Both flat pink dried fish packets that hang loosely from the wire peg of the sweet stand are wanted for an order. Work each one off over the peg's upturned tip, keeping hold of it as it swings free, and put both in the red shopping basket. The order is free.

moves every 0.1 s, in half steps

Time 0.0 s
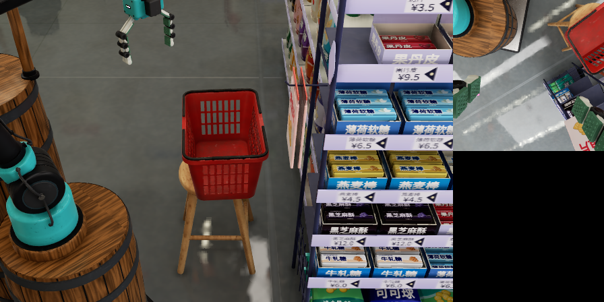C540 R450661534500600500572500570116

R499498502500500500483
R509500502500502500500
R522502505500506500467
R543504510500512500500
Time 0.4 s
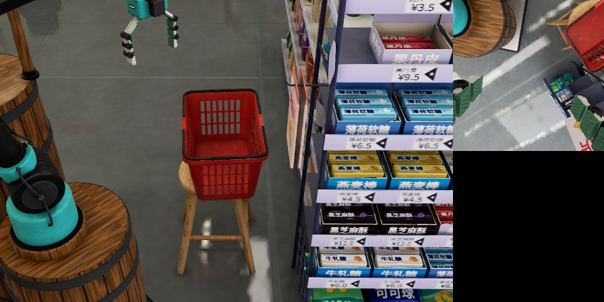C540 R453661534500600500574500568108

R565506516500516500460
R584510518500520500464
R595512520500524500461
R601512523498524499500
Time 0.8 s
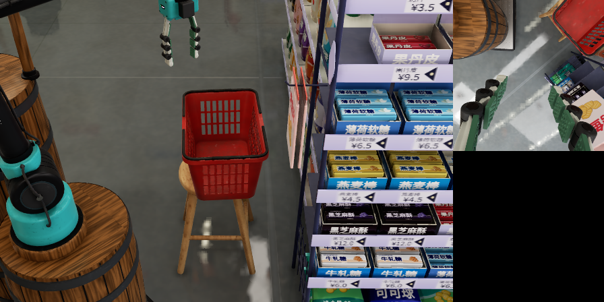C540 R472664538499600500584501555052

R603512524500524497473
R601510523500526497500
R601510520501526498472
R601512523501524498500
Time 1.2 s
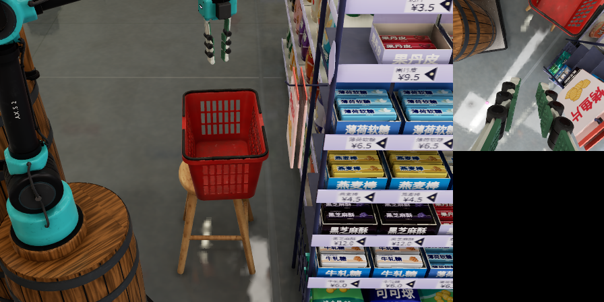C540 R495667543499600500592500538018

R601512523498526499500
R600510521498526499500
R600510521501524498500
R600512521501524498500
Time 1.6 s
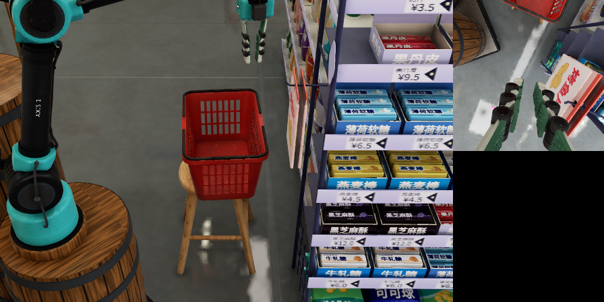C540 R515669548499600500598501522016

R600512521500526497500
R594510519500524497500
R582508517500520497500
R564506514501516498500
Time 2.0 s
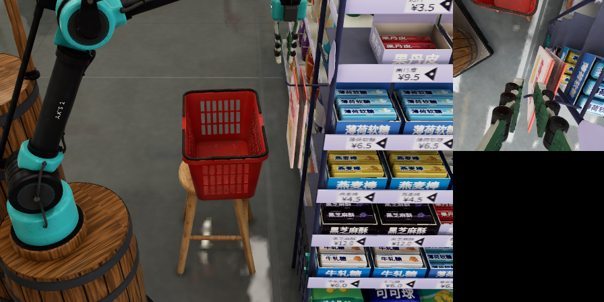C540 R537672552499600500600501503016

R542504509501512498500
R523500504
R507498501500502497500
hold
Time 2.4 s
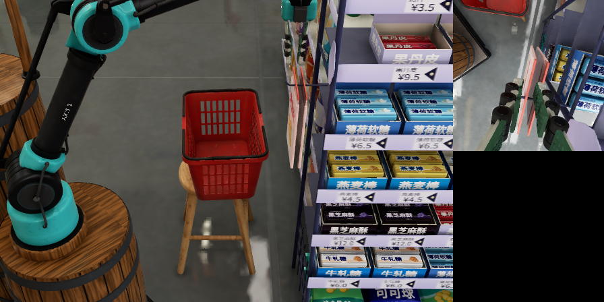C540 R542673553500600500600500499016

hold
hold
hold
R496496499
R494494500
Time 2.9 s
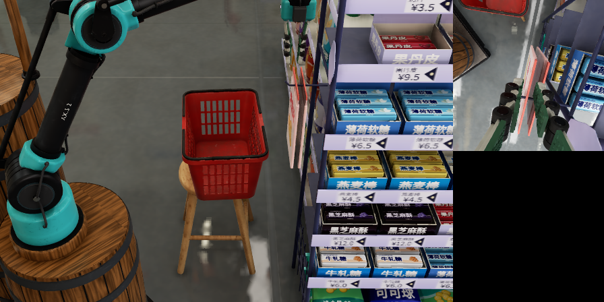C540 R542673553500600500600500499016

R494494500
R496494499
hold
hold
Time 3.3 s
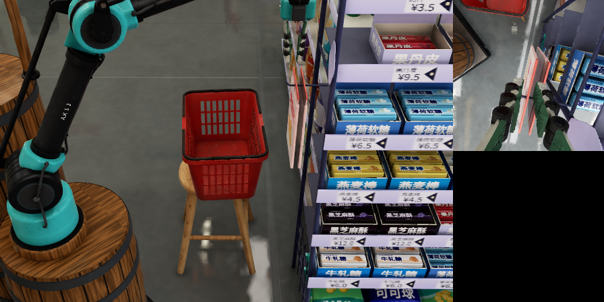C540 R542673553500600500600500499016

R498508493
R499520486
R501530480
R501534480
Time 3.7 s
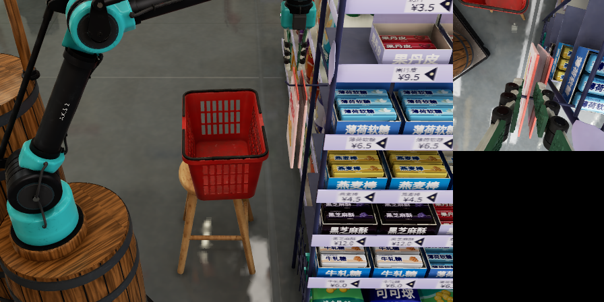C540 R542678550500600500600500499016

R499532486500502503500
R498528493
R498524499500500500500
R497518500
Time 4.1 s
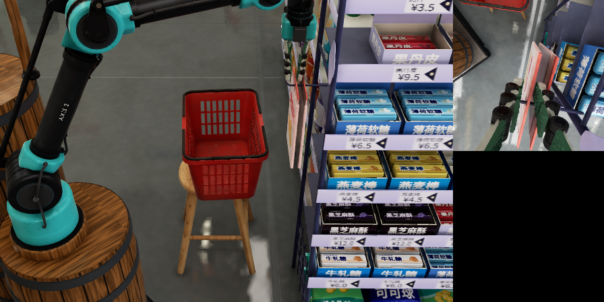C540 R542685549499600500600501498016

R496510499
hold
R498496499
R498496499500500500484
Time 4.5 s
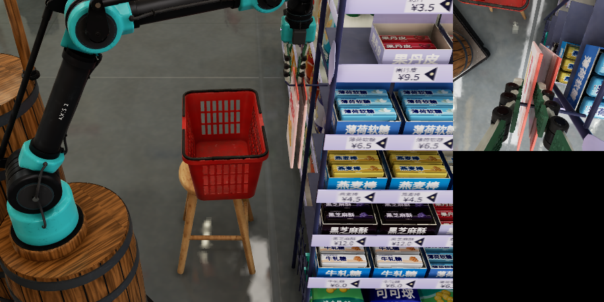C540 R542686549499600500600501498016

hold
R497496500
hold
hold
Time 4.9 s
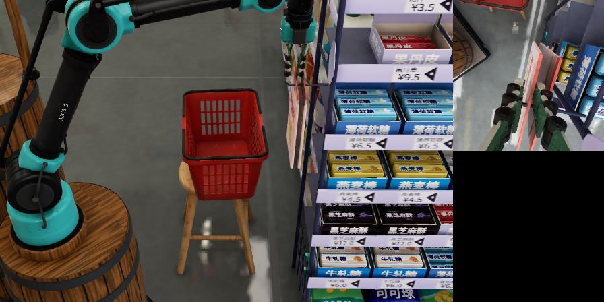C540 R542686549499600500600501498008

hold
hold
hold
hold
hold
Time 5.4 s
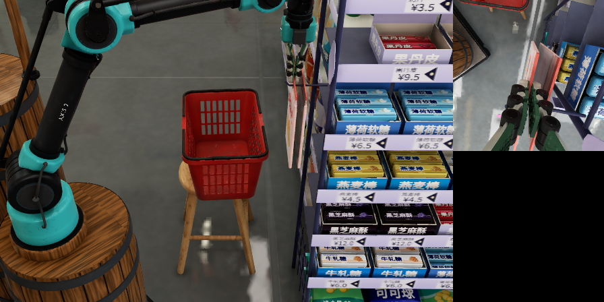C540 R542686549499600500600501498002

R493490499
R488484498500500497500
R483484499
R479488500
